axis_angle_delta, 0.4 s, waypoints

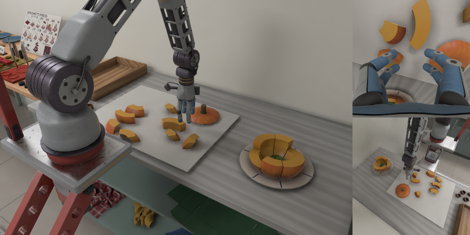R 684 -61 100, -1 -1 -100, 93 37 -1, 55, tips 19 -36 146, 18 36 146, -18 35 146, -18 -36 146. Base. Camera -193 -627 751, 69 49 -54, 57 -82 -2

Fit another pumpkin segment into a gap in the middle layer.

position: 0.4 6.9 -2.6; rotation: 0.07 -0.02 -1.00 6.2; gripper: 5.6; thumb: 0.0 0.0 0.0; index: 0.0 0.1 0.0; middle: 0.0 0.0 0.0; ring: 0.0 0.0 0.0
base: 0.0 0.0 0.0
